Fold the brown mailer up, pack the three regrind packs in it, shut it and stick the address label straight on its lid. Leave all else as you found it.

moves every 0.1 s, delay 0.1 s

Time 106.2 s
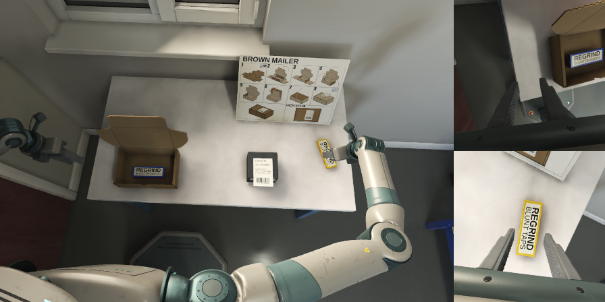C571 R609778344493596527597500526057e593680250 L361754328524597499597476496040e281690272

R496529509
R495536510
R497528508500500499500
R499516504
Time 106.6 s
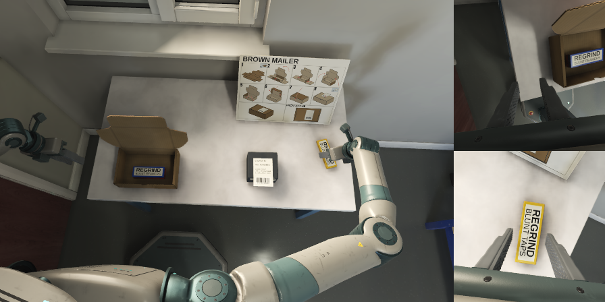C571 R608784346492596527597501525064e590686254 L361754328524597499597476496040e281690272

hold
hold
hold
hold
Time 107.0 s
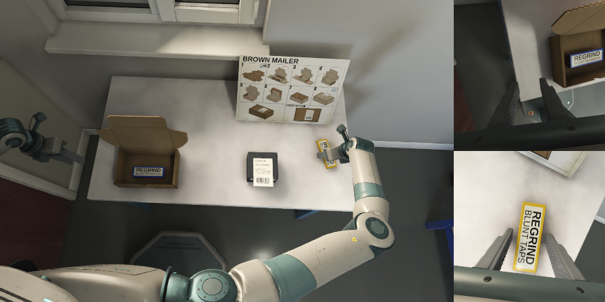C571 R608790348493596527597500525064e589689256 L361754328524597499597476496040e281690272

R499499499500500500478
hold
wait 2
R500498499
hold
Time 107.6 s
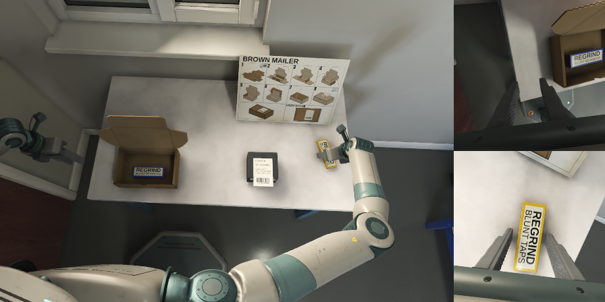C571 R607790348493596527597500525052e589689256 L361754328524597499597476496040e281690272

hold
hold
R499496499500500500497
R497484499
R494470498500499500500
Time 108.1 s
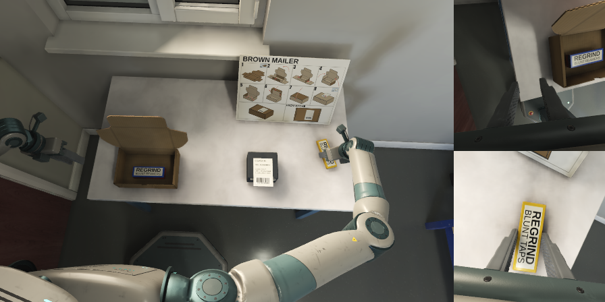C571 R608790348493596526597500525045e589689256 L361754328524597499597476496040e281690272

R484462497501496499500
R472462494501493499500
R456466492501490499500
R446469490501488499500
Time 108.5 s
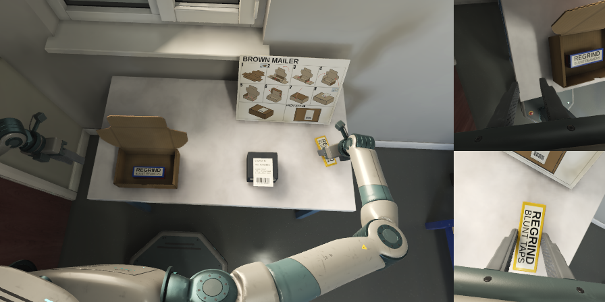C571 R601778347493596527595498530045e592682251 L361754328524597499597476496040e281690272

R439473489501487499500
R437475487501486499500
R435478487501486499500
R435480486501486499500
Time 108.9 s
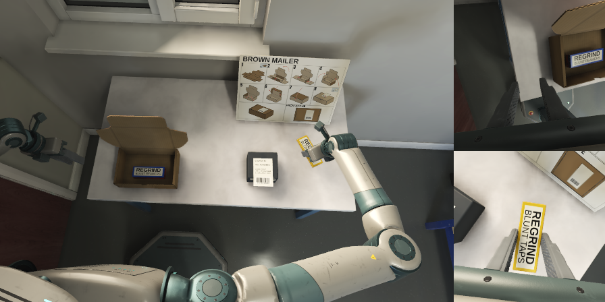C571 R581769343491596527590496544045e595677245 L361754328524597499597476496040e281690272

R434483485501486499500
R435485484501486499500e500497503
R435487482501486499500
R434488481501486500500
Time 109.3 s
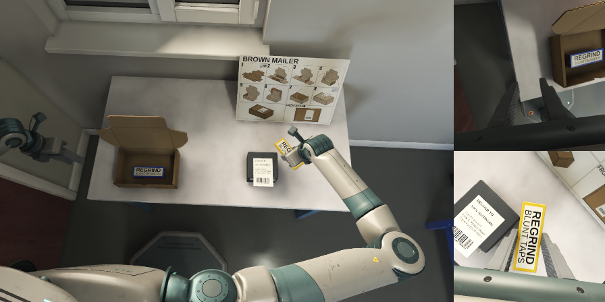C571 R558764338489596526581493559045e596675244 L361754328524597499597476496040e281690272

R434490480501486500500
R434492479501486500500
R434494479501486500500
R435495478501486500500
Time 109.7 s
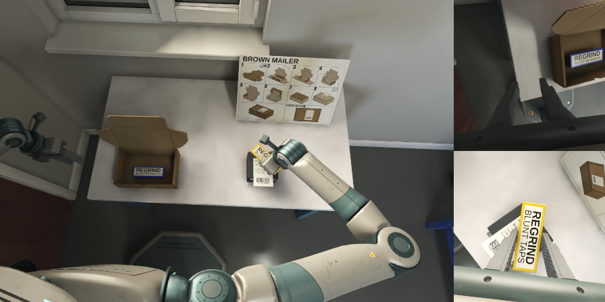C571 R535761332485596526570492571045e595676247 L361754328524597499597476496040e281690272

R435497478501487500500
R435498479501487500500
R434499479500487501500e482523532
R434499481500487501500e478524536
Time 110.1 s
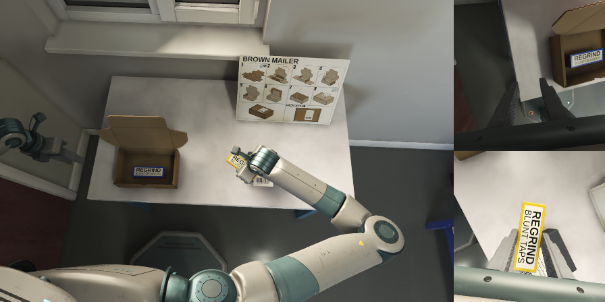C571 R513760324482595524557490581045e591683254 L361754328524597499597476496040e281690272

R433500483500487501500e474526540
R433500484500487500500
R432500487499487500500
R432498490499487501500
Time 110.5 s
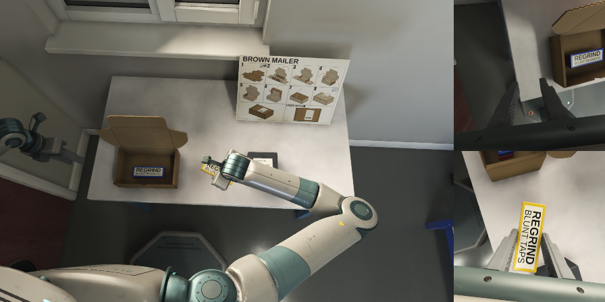C571 R492761319478595521546491588045e583692267 L361754328524597499597476496040e281690272

R432498494499487501500
R433497498498488501500
R434497501498488500500
R434497504498488500500
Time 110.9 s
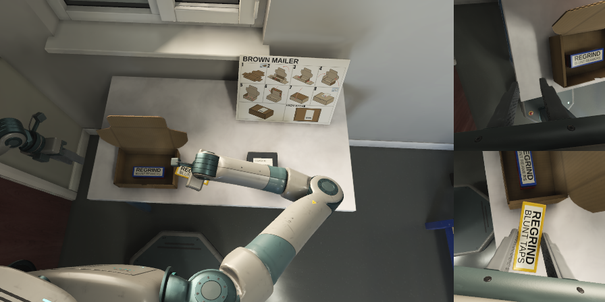C571 R466761317475596515530493595045e567702284 L361754328524597499597476496040e281690272

R434498507498488500500
R434500510498488501500
R436504512497489501500
R438510513497489501500
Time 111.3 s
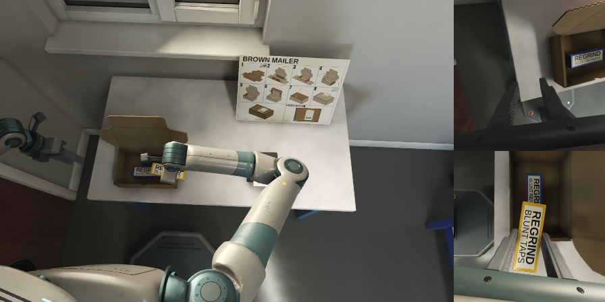C571 R442761320473596508515496599045e546707300 L361754328524597499597476496040e281690272

R445518513498490501500e446507522
R454527512499492500500e454509514
R469536508499495500500
R481541505499497501500
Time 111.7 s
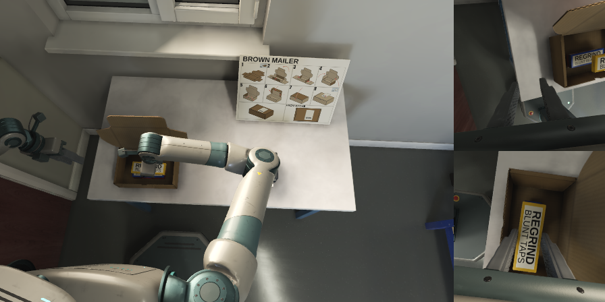C571 R425767325473596502505499600045e527710308 L361754328524597499597476496040e281690272

R493539502
R499531500
R501518499
R501507499501500500500
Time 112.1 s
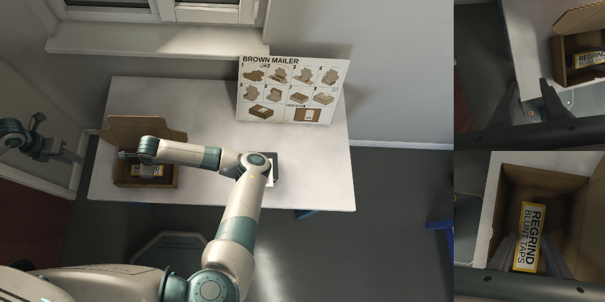C571 R419781326472596500502500600045e521716306 L361754328524597499597476496040e281690272

R501501499
hold
hold
R502500499500500500517
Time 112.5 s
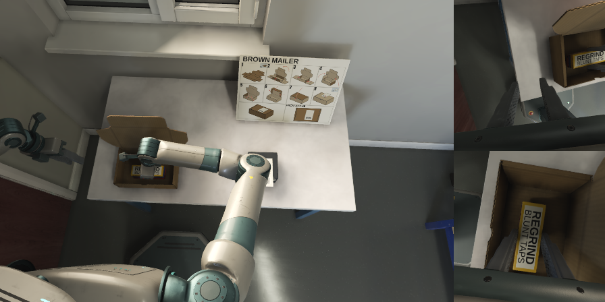C571 R419782326472596501502500600045e521717306 L361754328524597499597476496040e281690272

hold
hold
hold
R500495499 L501498500500501500500
R500477499 L504495504501507499500
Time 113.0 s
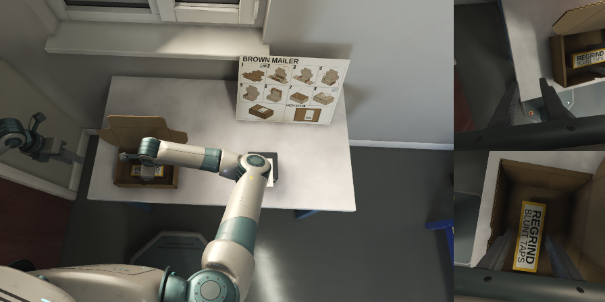C571 R420783326472596501502500600062e521717306 L361754328524597499597476496040e281690272

R502456499 L508491509501515499500
R508446501500500501500 L511489513502520499500
R516448502499500502500 L512488515502522499500
R530458505498500503500 L512489515502523499500
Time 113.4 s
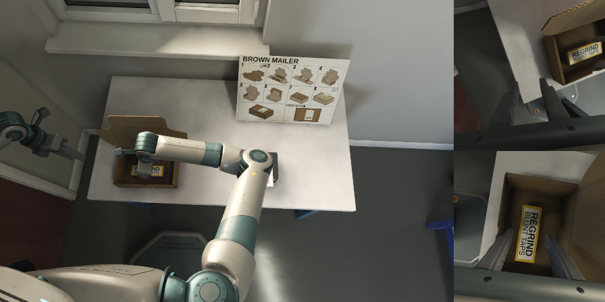C571 R421769326472596501502500600062e522712309 L363752331525597496595475479040e283690276

R542467507497500505500 L512488515502523499500
R552475509497499506500 L512488514502523499500
R557479510497499507500 L511488514502522499500
R558480510497499507500 L511488514502522499500
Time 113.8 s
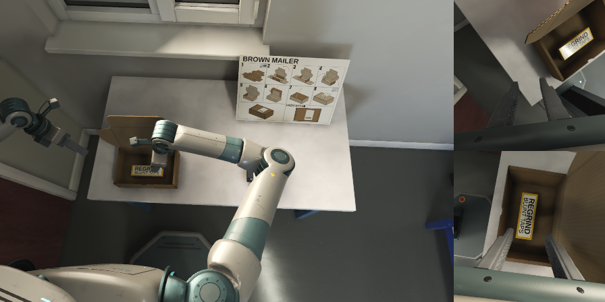C571 R433758329467594498502502600062e536705307 L367749336525597492586474456040e288691283

R559481510496500507500 L511488514502522499500
R559481510496500507500 L511488514502523499500
R558481511496500507500 L511488514502523498500
R553481513496500508500 L511488514502523498500
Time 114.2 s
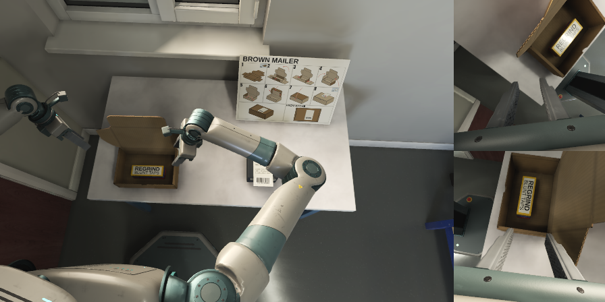C571 R456751333458591494501507600062e555699297 L371744342523596487568474432040e294691291

R545482517496500509500 L511488515502522499500
R532485523495501510500 L511489515503522499500
R519487530494502510500 L510489515503522499500
R505490534494503511500e491500510 L510489514502522499500
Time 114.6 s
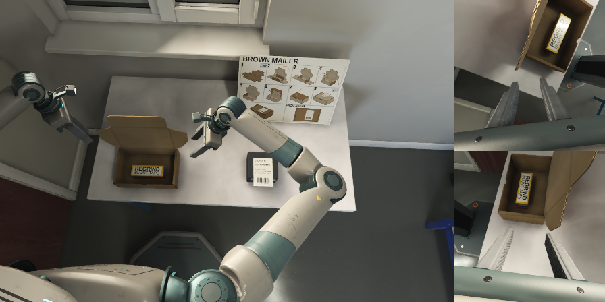C571 R470745340448585489500513599062e567695289 L375740348521596483546475415040e300690299

R496493534494503511500 L510488515502522499500
R490499527495503509500 L510490514502523499500e521490522
R488505518496502506500 L511491513502522499500e518485520
R484512508498502504500 L509495510502519499500e514483517
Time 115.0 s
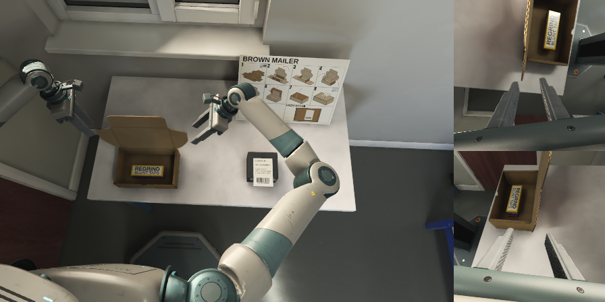C571 R469744351438577485501521598062e563696293 L378737353517596480521476405040e307688306

R481518502 L508498507502515499500e512487514
R477525497 L506503505501511499500
R476527494 L506507502501509499500
R482520495 L506516499501506499500
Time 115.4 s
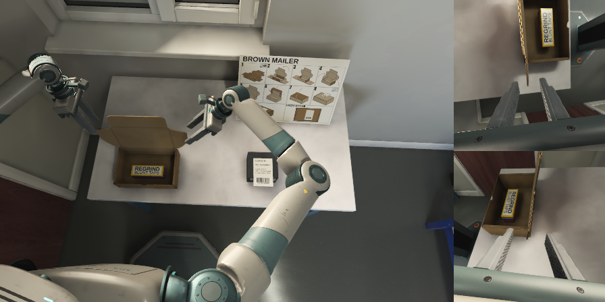C571 R463751352436575484502522598062e558700295 L381737356514597478503478403040e311683311

R491509497 L506525495501504500500
L505533492
L505534491
L504525493
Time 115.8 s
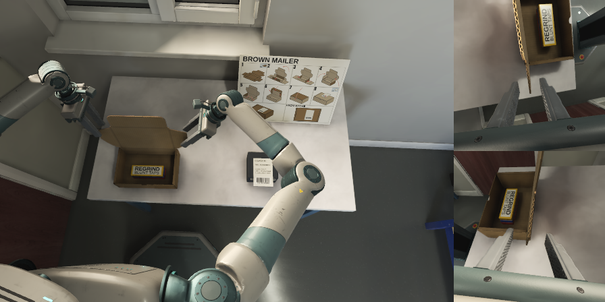C571 R459754352436575485502522598062e555703295 L383746355514597478498478402040e313687311

hold
hold
hold
hold
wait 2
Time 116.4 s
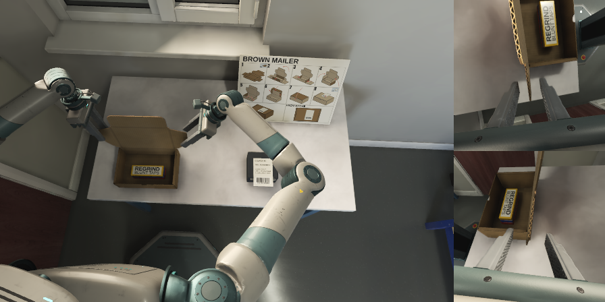C571 R459754352436575485502522598062e556703295 L384751354514597478499478402040e313691309

hold
R501499498
hold
hold
R500499499
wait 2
R500499500 L501499500 B499501500
R501499502 L502499502 B498501500
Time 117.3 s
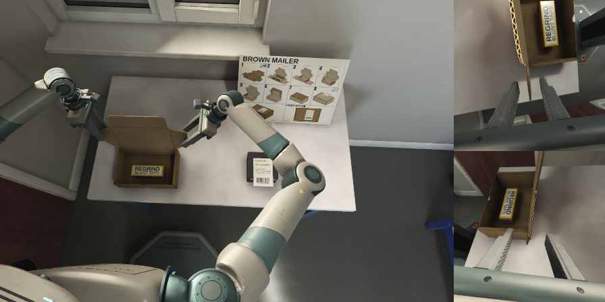C571 R459754351436575485502522598062e556703295 L384751354514597478499478402040e313690309

R502499503 L502499503 B496502500
R504499505 L503499504 B494503500
R505499506 L505499506 B493504500
R505499508 L505499508 B492504500
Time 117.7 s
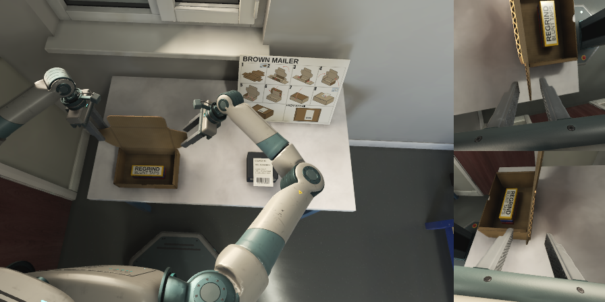C571 R459755351436575485502522598062e554703294 L384751354514597478499478402040e313690309

R506499510 L506499510 B490505500
R507499511 L507500512 B489506500
R508499512 L509499512 B488507500
R509499513500500500500 L509499513 B487507500
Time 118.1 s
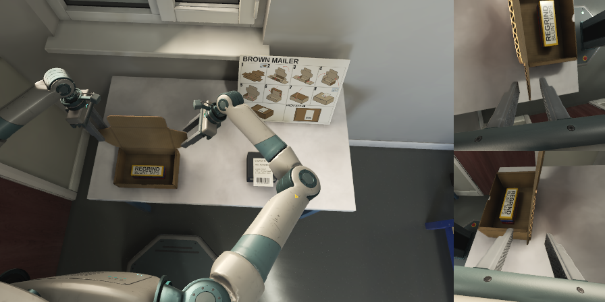C571 R459755351436575484502522598062e551702291 L384751353514597478498478402040e315690307

R510499515 L509499514 B486507500
R510499515 L510499515 B486508500
R510499516 L510499516 B485508500
R509499516 L511499516 B485508500
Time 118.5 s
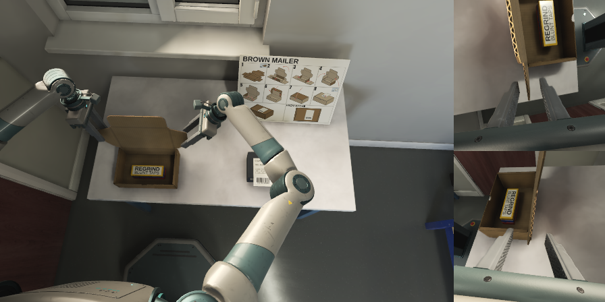C571 R459754351435575484502522598062e546702288 L383751353514597478499478402040e316690305

R510499516 L510499516 B485508500
R510499516 L510498516 B486508500
R510499515 L509499516 B486508499
R509498515 L509499515 B486507500
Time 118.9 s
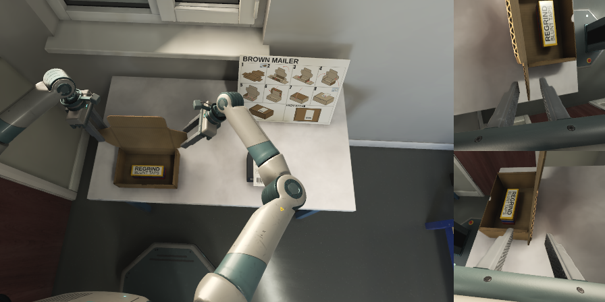C571 R459755351435575484502522597062e539700284 L383751353514597478499478402040e319689303

R509499514 L509499514 B487507500
R508499513 L509499512 B488506500
R508499512 L508499512 B489506499
R507499511 L507499511 B490505500
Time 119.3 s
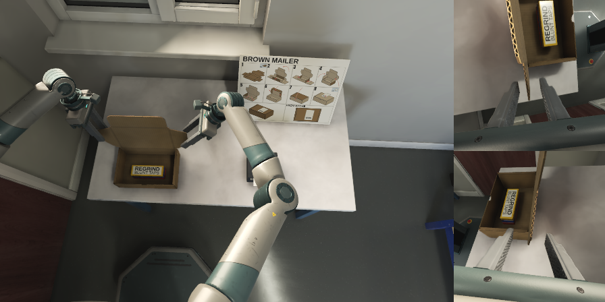C571 R459755351435575484502522597062e533699281 L384751353514597478498478402040e322688300

R507499509 L506498509 B491505500
R505499507 L505499507 B493504500
R503499505 L504499505 B494503500
R502499504 L502499504 B496502500
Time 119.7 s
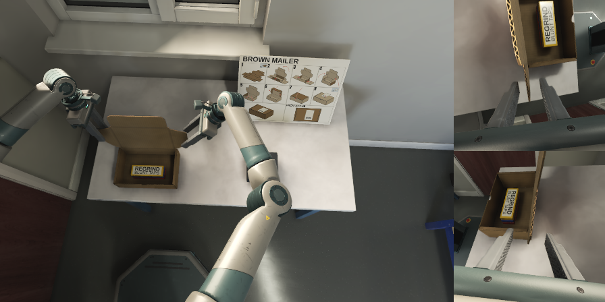C571 R460755351435575484502522597062e529698280 L384751353514597478498478402040e325687298

L502499502
L501499501
hold
hold
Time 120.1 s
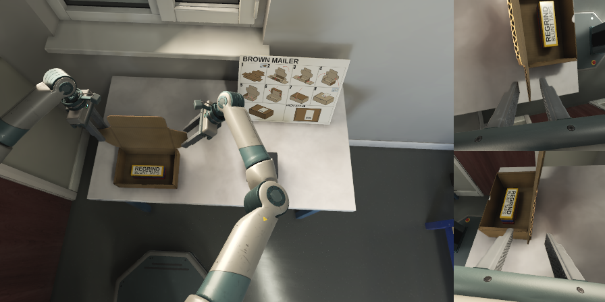C571 R460755351436575484502522598062e527698280 L384751354514597478498478402040e326687298

hold
hold
R498498498500500500460 L499499497500500500460
R496498497499500500460 L499499497499501500500
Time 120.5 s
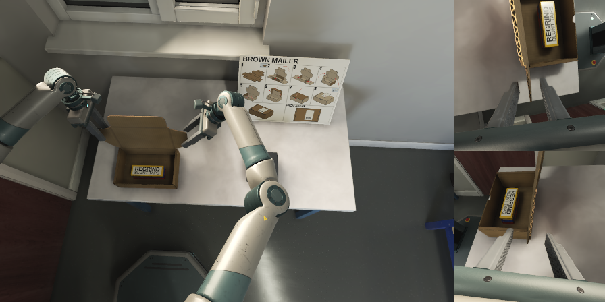C571 R460755351436575484502522598062e528698280 L384751354513597478498478402040e326687298

R496498498499500500460 L499499497
R498498497500501500474 L499499497500499500500
R499498494503507498500 L500498494503493501500
R499497489506513497500 L500497489506486502500
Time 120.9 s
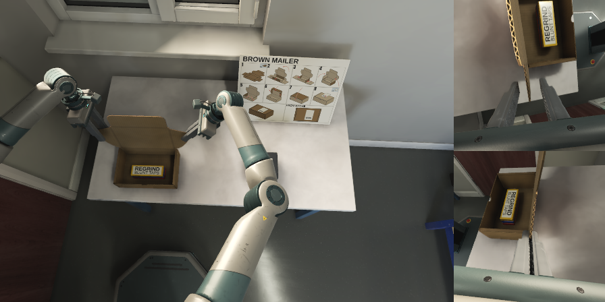C571 R459754351436575484502523597002e527698280 L384751353513597477498478403035e326687298

R499497486507518496500 L500496485508482503500
R499497484508520497500 L501496484508480503500
R498498485508521497500 L501497485508480502500
R498498485507520498500 L502498486507479502500
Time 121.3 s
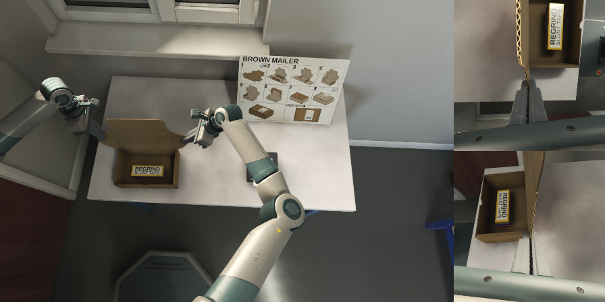C571 R459754347437578503521514597002e540700269 L384750349513598488517486402002e317689294

R497499485507520498500 L502498486507479501500
R496500485507520499500 L502497486507479501500
R495500485508520499500 L502498486508479500500
R495501485508520499500 L502498486507479500500
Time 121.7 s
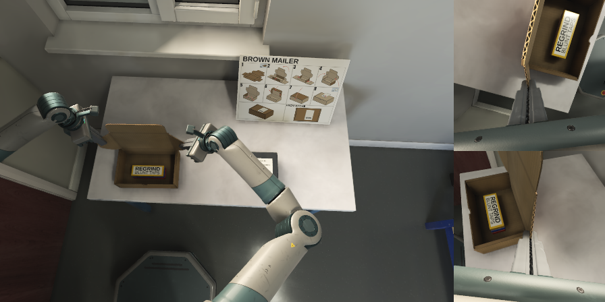C571 R458754343443578526545504589002e550702259 L385750345513599501541496409002e311692290

R494502486507520500500 L503500487507479499500
R494503487507520501500e500518484 L504500487507479499500
R494503487507520501500 L504501487507479498500
R493503487508520501500 L504501487508479498500
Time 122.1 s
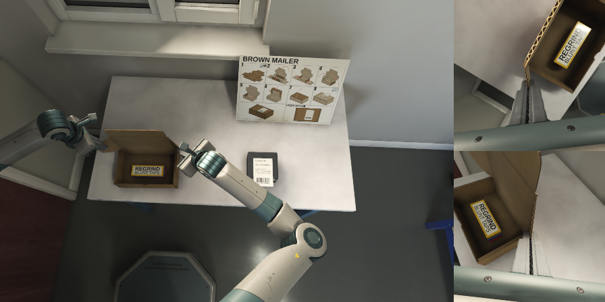C571 R456754338452574547566496575002e553707251 L386751340511598514562504422002e307696287

R493504488508520502500 L505501487508479497500e497511493
R492505489508520502500 L505502488508479497500
R493505490507519503500 L506502489507479496500
R493505491507519503500 L506503490507480495500
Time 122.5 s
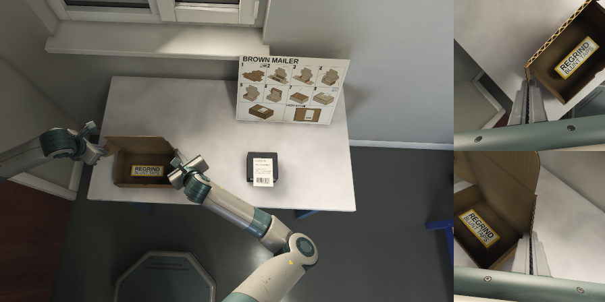C571 R454755334464567565583491555002e548718244 L388752336508596526580509441002e306700284

R492505491508519504500 L506503490507480495500
R492506492508520504500 L506503490508480495500
R492506492508520505500 L507503490508480494500
R492506493508520505500 L507503491507480494500
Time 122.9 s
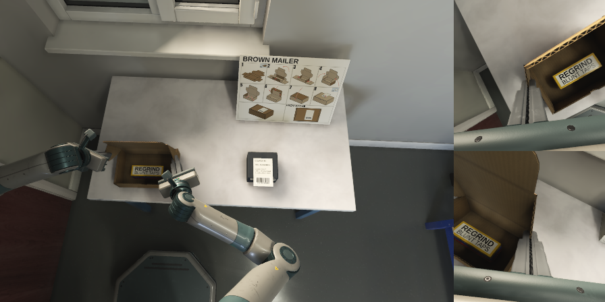C571 R451757331478559578594491533002e538733237 L390753333506593537593509463002e307706281

R492506493508519506500 L507504492507481493500
R492506494508519506500e457531481 L507504492507481493500
R492506495508519507500e456528482 L507504492507481492500
R492507495508518507500e457525481 L507504492508482492500
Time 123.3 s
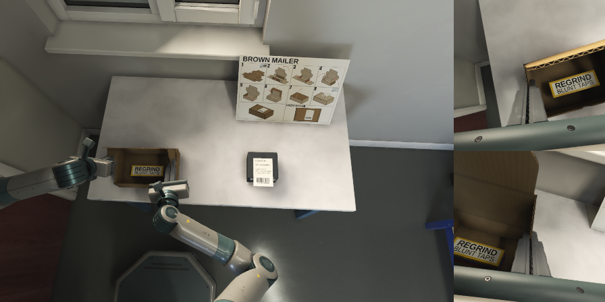C571 R448758329494550586600496509002e523746229 L392755331502588547599504487002e311714278

R495509494512513505500e471520476 L505507491512488494500
R498511492516507502500 L503510490516494496500
R500513491519502500500 L501512489519499498500
R501513491519500499500 L500512489519500499500
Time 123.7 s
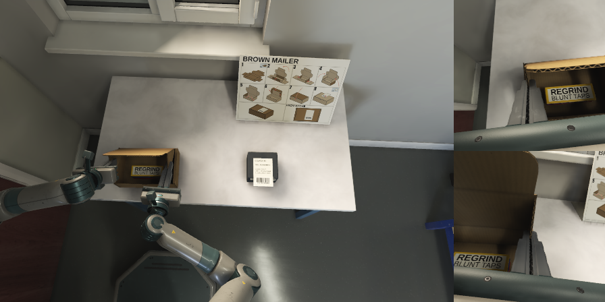C571 R446761328506537593600504492002e512754221 L394758328500581559600497504002e313722273

R501514493519500499500 L500514489519500499500e491518474
R500514494518501499500 L500513491518500499500e492517476
R500510496513501499500 L500509493513500499500e494511483
hold
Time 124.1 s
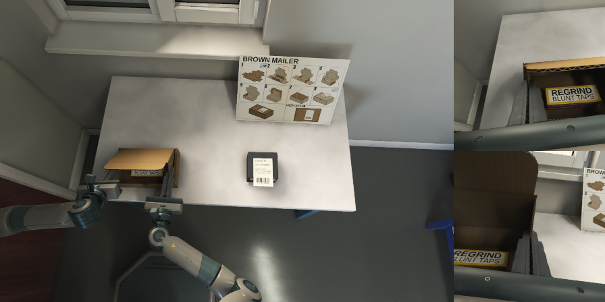C571 R446766325506514599600505494002e512755211 L394763325500565576600496504002e311728264

hold
hold
hold
hold
L501499499501501500524
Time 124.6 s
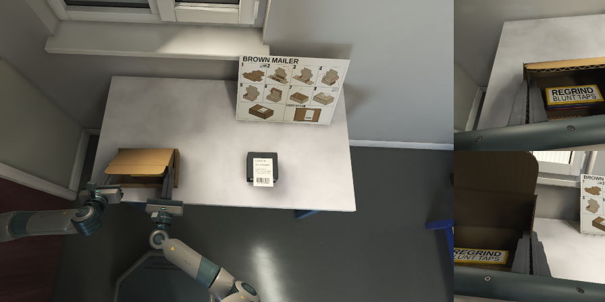C571 R446767325506509599600505494002e512756209 L394764325500561580600495504002e310730262

hold
L500500498
hold
L500498496
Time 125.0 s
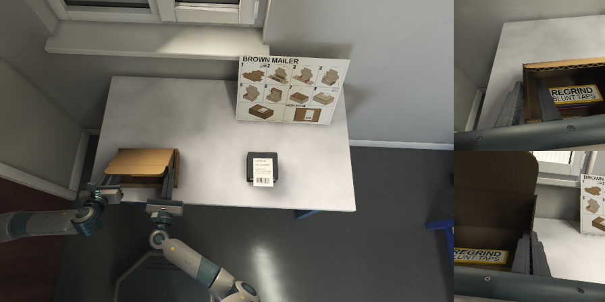C571 R446767325506509599600505494002e512756210 L394764324500560580600496503026e310730262

L499486483499502502500
L499473468498504503500
L504462459493504504500e508495512
L509460461489503503500e520495521
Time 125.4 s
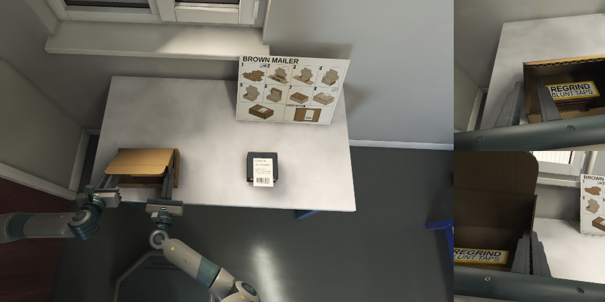C571 R446767325506509599600505494002e512756209 L394760320501561579600497501026e309730262

L511467472489502502500
L509479483491501502500
L507487491494500501500
L506489494495500501500
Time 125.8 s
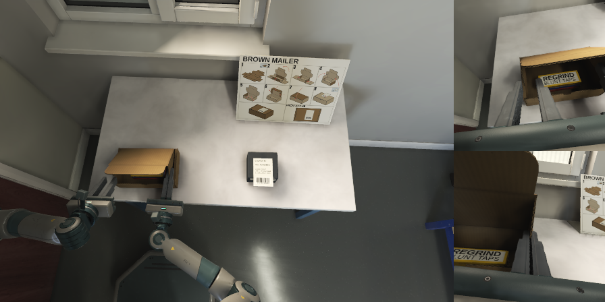C571 R446767325506509599600505494002e512756210 L397749309502570572600500497026e315728267

L507490495496500500500e511492514
L511489494496501499500e506468533
L508490494496500499500e501440551
L503491495495499501500e500436551
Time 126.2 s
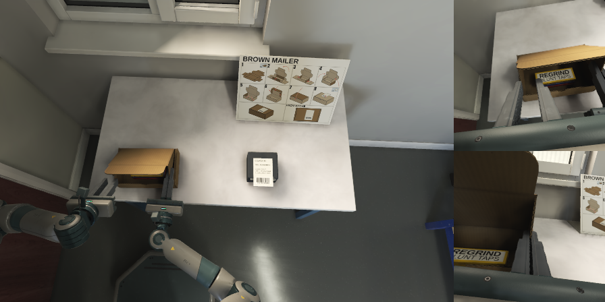C571 R446767325506509599600505494002e512756210 L399746307502573568600499497026e319725273

L500492495494499501500e502453534
L505489495492499501500e508467525
L517477497488500500500e519458530
L526468500484500501500e526443538
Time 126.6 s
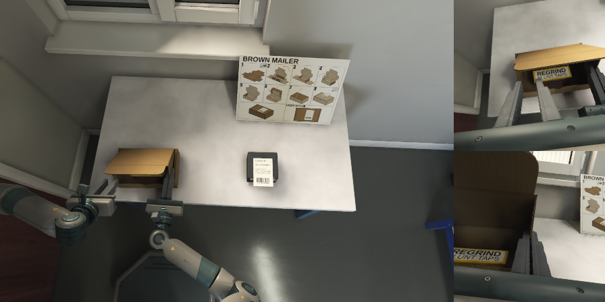C571 R446767325506509599600505494002e512756209 L401743306502577563600500498026e321707287

L529469503484500500500e526442534
L528479506486500500500e522450525
L528491513488500500500e518456519
R500499499500501500500 L531499520489500500500e520455517
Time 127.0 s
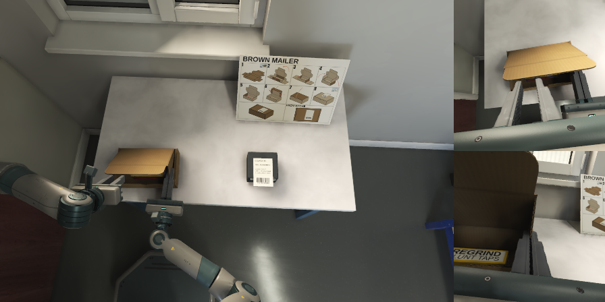C571 R446767325506509599600505494002e512756210 L410733307501587549600500498026e330689299

L533504525490500500500e521463514
L532505523491500500500
L524505515493501500500
L513505507
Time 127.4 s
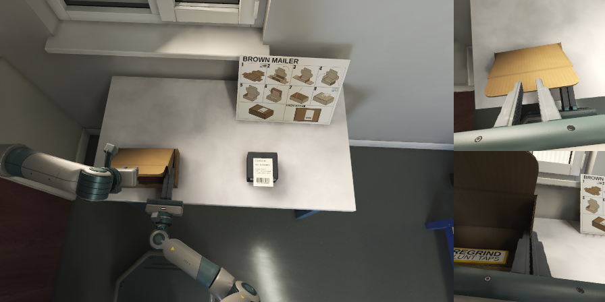C571 R446767325506509599600505494002e512756209 L421734315500593538600500498026e338676304

L506506500498501499500
L502509495498500499500
L501516490
L500524487498500500500
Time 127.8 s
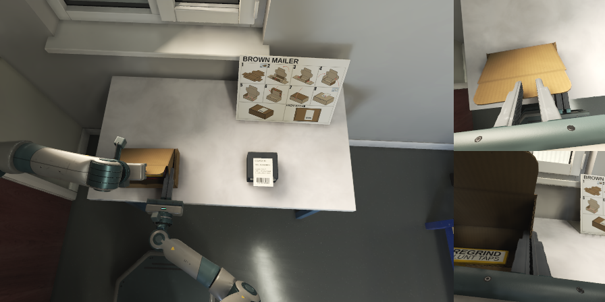C571 R446767325506509599600505494002e512756209 L425736316501594533600500498026e340677304

L500531485
L499534485500500500500
L499536486501500500500
L499533487502500500500
